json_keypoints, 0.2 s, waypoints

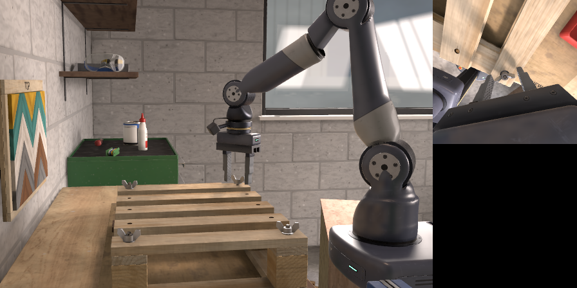R 365 -216 151, 0 -1 -100, 71 -71 1, 53. Base. Camera 634 1034 403, -16 -98 -13, -99 17 1
{"arm": {"points": [364.8, -214.9, 270.9, 339.4, -189.8, 150.6, 391.3, -241.7, 151.2]}, "base": [0.0, 0.0, 0.000]}

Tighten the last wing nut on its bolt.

{"arm": {"points": [369.9, -207.0, 271.0, 344.5, -182.1, 150.7, 396.5, -233.9, 151.4]}, "base": [0.0, -0.1, 0.000]}
